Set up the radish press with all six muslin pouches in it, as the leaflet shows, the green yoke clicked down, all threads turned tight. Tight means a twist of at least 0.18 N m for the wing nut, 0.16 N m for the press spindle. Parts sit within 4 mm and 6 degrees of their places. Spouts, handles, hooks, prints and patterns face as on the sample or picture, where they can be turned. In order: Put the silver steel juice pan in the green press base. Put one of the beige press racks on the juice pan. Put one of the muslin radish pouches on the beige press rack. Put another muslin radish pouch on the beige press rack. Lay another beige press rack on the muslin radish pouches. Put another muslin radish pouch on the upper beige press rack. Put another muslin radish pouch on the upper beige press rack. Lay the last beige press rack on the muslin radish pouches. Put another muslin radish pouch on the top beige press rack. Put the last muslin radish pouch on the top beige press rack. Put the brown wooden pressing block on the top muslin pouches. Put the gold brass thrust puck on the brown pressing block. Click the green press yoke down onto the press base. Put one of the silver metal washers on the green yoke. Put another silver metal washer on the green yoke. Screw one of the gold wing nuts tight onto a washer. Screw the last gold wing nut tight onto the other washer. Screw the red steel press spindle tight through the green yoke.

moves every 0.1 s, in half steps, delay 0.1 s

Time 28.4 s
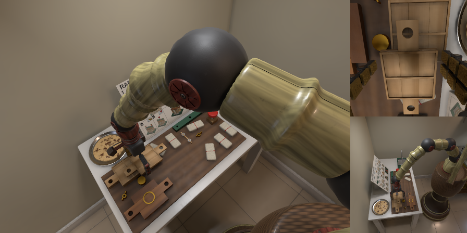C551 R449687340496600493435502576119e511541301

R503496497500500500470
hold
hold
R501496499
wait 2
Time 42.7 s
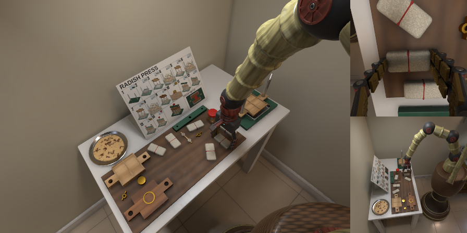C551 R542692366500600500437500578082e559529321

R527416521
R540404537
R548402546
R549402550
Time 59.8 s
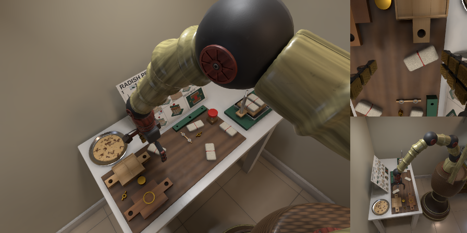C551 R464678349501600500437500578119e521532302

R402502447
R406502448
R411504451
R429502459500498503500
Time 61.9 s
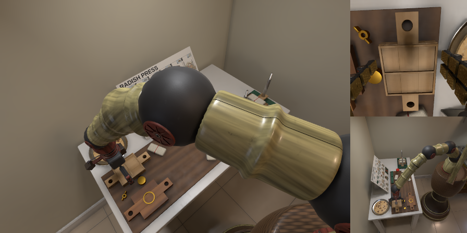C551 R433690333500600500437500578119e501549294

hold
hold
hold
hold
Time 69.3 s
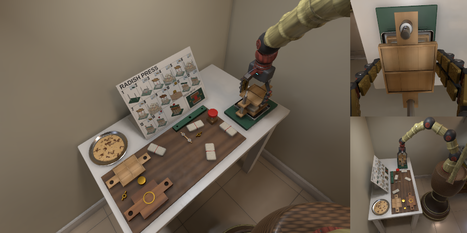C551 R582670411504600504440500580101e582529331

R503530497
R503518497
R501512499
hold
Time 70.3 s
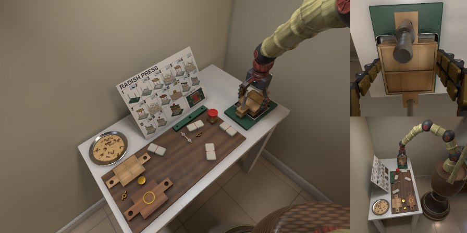C551 R582679411504600504440500580101e582535334

R503498497
hold
hold
hold
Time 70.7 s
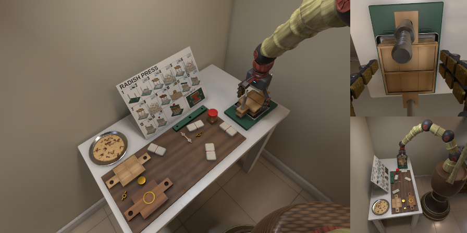C551 R582679411504600504440500580115e582534334

hold
R499478499
R493458495501498501483
R474432486501496501500
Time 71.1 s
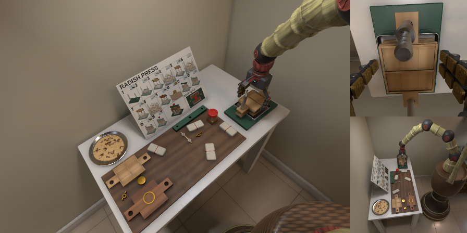C551 R582677411504600504440500580115e582534334

R454422474499494501500
R435414468499492501500
R422420463499492501500
R411436457497490500500
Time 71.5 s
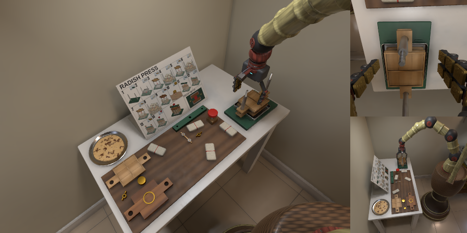C551 R572662406503600505436499577107e578523326

R404454455497488500500
R400484454497488503500
R399508452497488503500
R397526451497486503500
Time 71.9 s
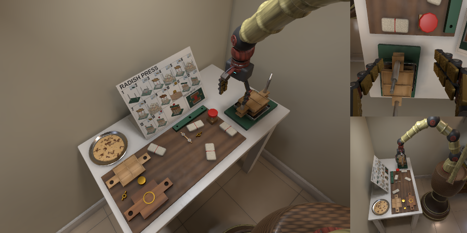C551 R552655398503600504430499572098e570516318

R396530452497486503500
R397530451497486503500
R399528452500486503500
R399528452500486503500
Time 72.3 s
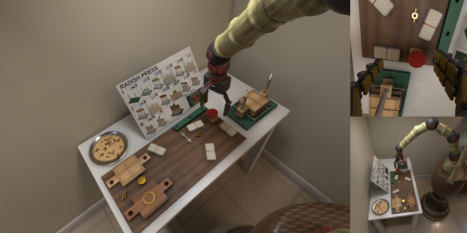C551 R530662388502600502423500564098e559518316

R399530452498486504500
R399530452497486503500
R399528452499486501500
R397528451499488501500
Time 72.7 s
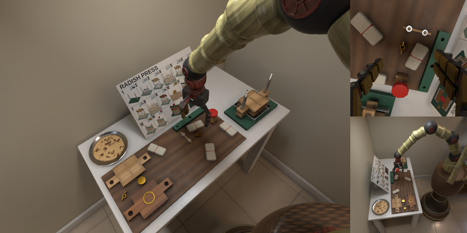C551 R509668379501600502417500556098e547522314

R397528451498488504500
R399528452498488504500
R400528454500490503500
R401526455500492503500
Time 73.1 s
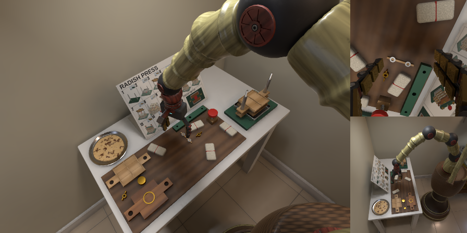C551 R488675369501600501413500549098e535528312

R408526457499492501500
R426520465499494501500
R446514474500496503500
R465504483
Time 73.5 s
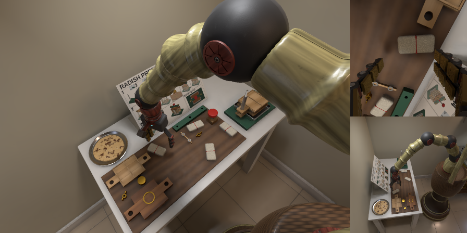C551 R470680361501600500411501545098e523535309

R479500489
R492500494
hold
hold
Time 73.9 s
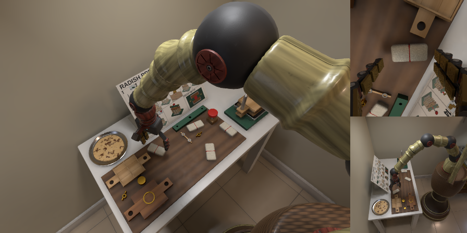C551 R466681360500600501410500544098e520537308

hold
R502508496
R500520494
R500530494
R500530497
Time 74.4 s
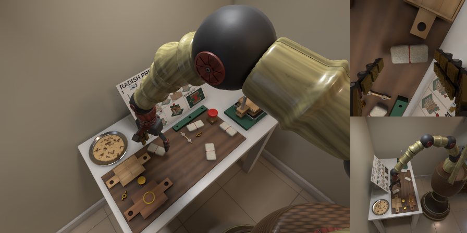C551 R466684359500600500410500544098e520538308

R502528496
R500524497
R501516499
R503512497
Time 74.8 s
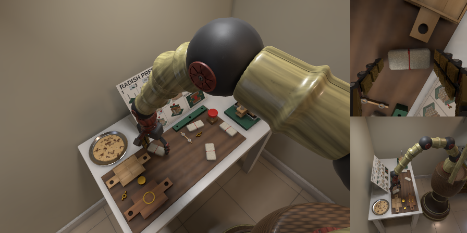C551 R466690359500600501410500544098e518542310

hold
R501498499
R501496499500498500483
hold
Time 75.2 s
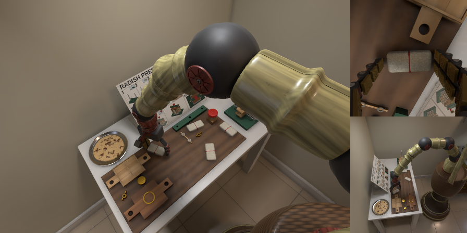C551 R466692359500600501410500544098e517544310

hold
hold
hold
hold
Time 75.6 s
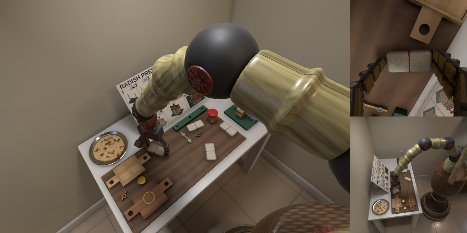C551 R466692359500600500410500544090e517544310

R503496497
hold
hold
hold
R504480499
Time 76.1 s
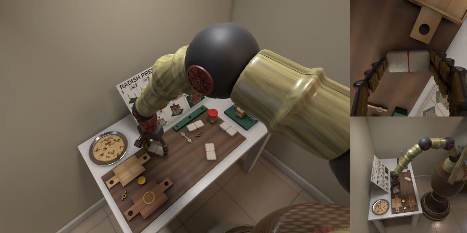C551 R466692359500600500410500544082e517544310

R510462502500502500500
R531442513501504501500
R559436522500504500500
R579434536500506500500
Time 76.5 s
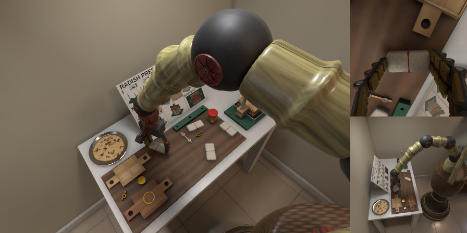C551 R470685361500600501411499545082e520539309

R593442542500508500500
R600448544500508500500
R600448544499508499500
R599448545499510499500
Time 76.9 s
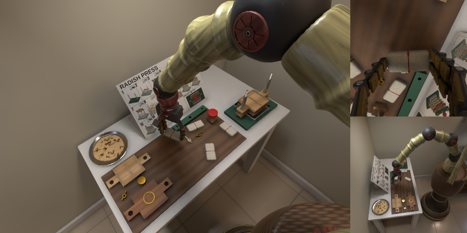C551 R488674369499600501413499549082e533529311

R599448545500510497500
R602448545501512499500
R600446544501512499500
R600446544499512499500
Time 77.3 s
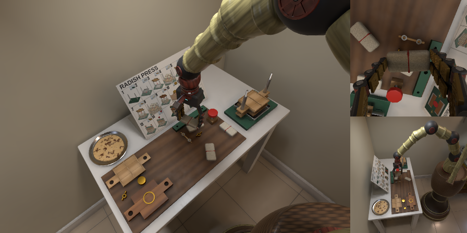C551 R508664379499600501417499556082e545521312

R600448544499510499500
R600448546501512499500
R600448546501512499500
R599446545500512497500
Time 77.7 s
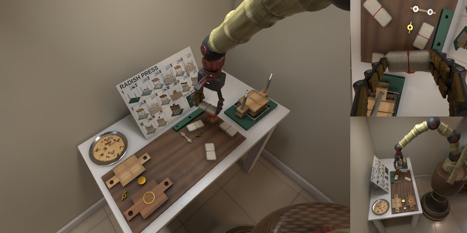C551 R528654388499600501422499563082e557516313

R600448544500512497500
R600450546501512499500
R602452545501512499500
R604462545499512499500
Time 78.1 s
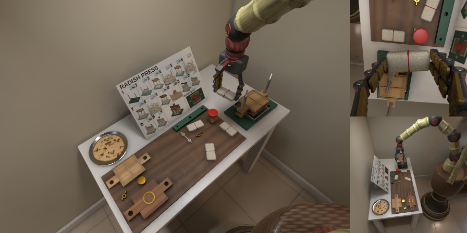C551 R548644398499600501428499569082e568512314

R606474547499510499500
R607492548501510499500
R604512545501510499500
R593542539501510499500
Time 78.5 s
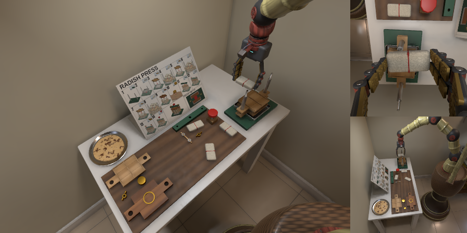C551 R570641408499600500433499575082e577513318

R579568536501508499500
R567584531501508499500
R558586525501506499500
R546572517501504499500
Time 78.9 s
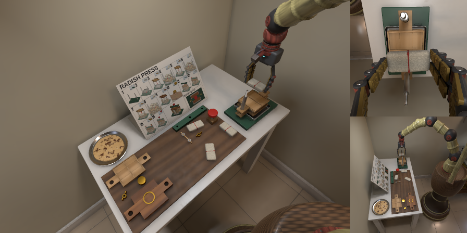C551 R585655415499600500438500579082e585523327

R531556510501502499500
R517534503
R507522502
R503508500
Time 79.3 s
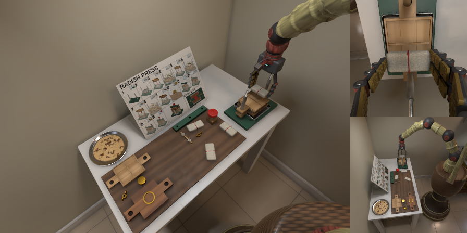C551 R591666417500600500439500579082e588531334

hold
hold
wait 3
R499496499
hold
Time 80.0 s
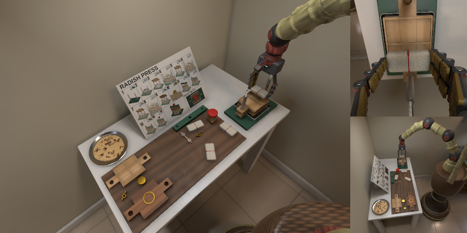C551 R591667418500600500439500579082e588532334

hold
hold
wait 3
R500512497
R501526499
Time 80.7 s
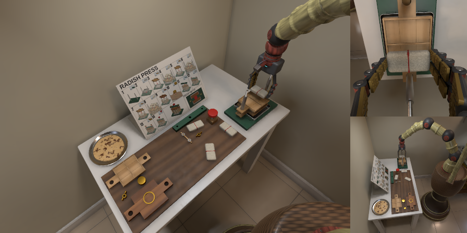C551 R591667418500600500439500579082e588532334

R502534496
R501528499
R502520496
R501514499501500501510
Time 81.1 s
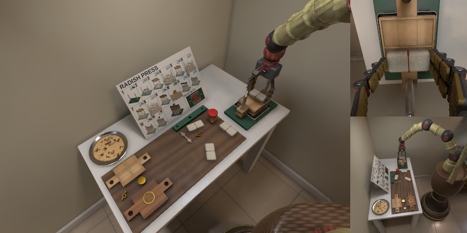C551 R591674418500600500439500579082e588535336

hold
hold
hold
hold
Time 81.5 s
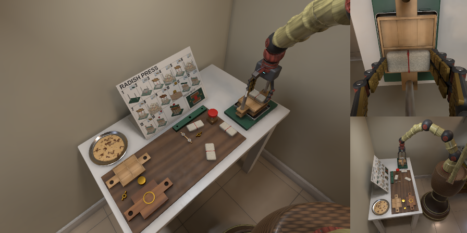C551 R591675418500600500439499579082e588537337

hold
R502496496
hold
hold
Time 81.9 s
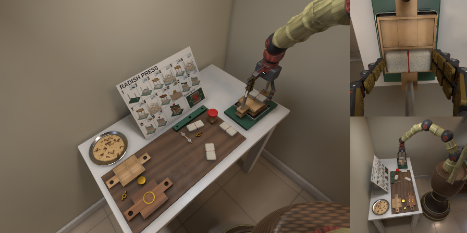C551 R591675418500600501439499579092e588537337

hold
R500480497500502500500
R496458493500504500508
R480434478500506500500
R462424459500510500500
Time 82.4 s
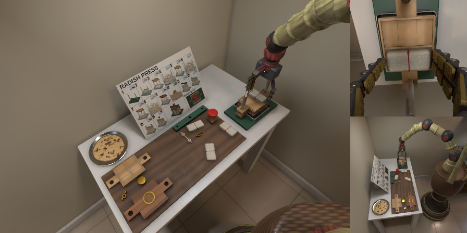C551 R591672418500600501440499580092e588534336

R446420444500514500500
R440424435500516500500
R435428432497518500500
R435432432497520500500
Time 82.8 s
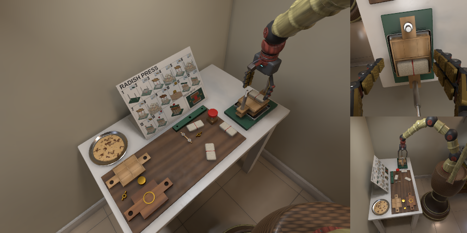C551 R581657407500600501447499585099e583521324

R433448431499522501500
R431468428499522501500
R429504426499522501500
R429534429499522501500
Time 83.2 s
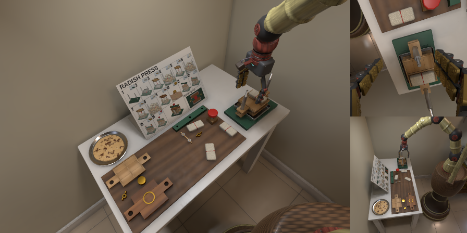C551 R567647394500600501460499592100e577510312

R432558427497522503500
R433562431499522501500
R435562430499524501500
R435560430499522501500
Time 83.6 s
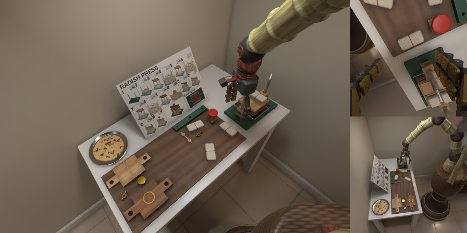C551 R553657380500600501475499597100e570511309

R435560430500520503500
R435560432500518503500
R438560432499516501500
R440554438500514500500
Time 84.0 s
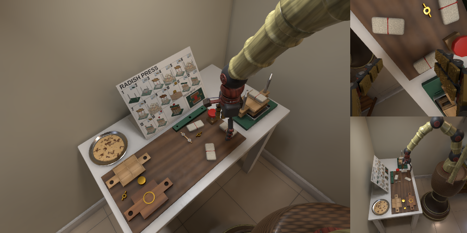C551 R539670366500600500490500600100e561515308

R452544449501510501500
R465532462500506503500
R480520472500504503500
R488510484
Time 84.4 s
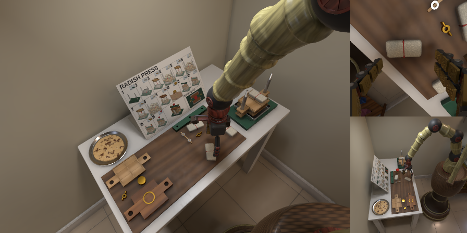C551 R528680355501600501498499600100e553519308

R495502491
hold
hold
hold
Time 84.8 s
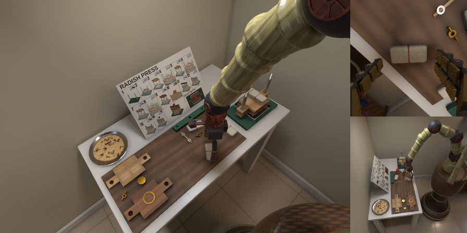C551 R526682353500600501499499600100e551520308

hold
R501508499
R501522499
R503532497
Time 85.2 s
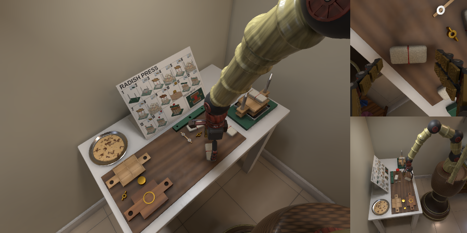C551 R526683353500600501499499600100e551521308

R501532499
R501528499
R501522499
R503516497
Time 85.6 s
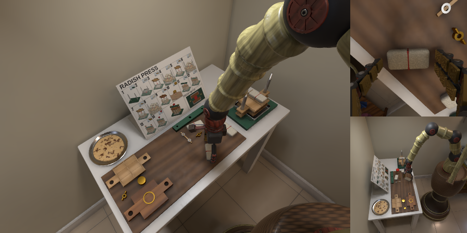C551 R526690353500600500499500600100e549526312

R501510499
R501504499
hold
hold
